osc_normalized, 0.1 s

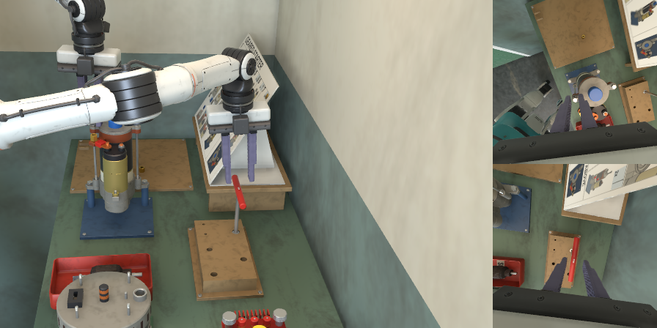R 630 -253 179, 7 -4 -100, 90 -42 8, 39. L 405 22 247, 0 0 -100, 81 -59 0, 19. Base. Camera -68 -1226 846, 52 71 -47, 82 -56 7

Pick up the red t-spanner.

[0.000, 0.000, 0.000, 0.000, 0.000, 0.000, 0.38, 0.000, 0.000, 0.000, 0.000, 0.000, 0.000, 1.00, 0.000, 0.000, 0.000]
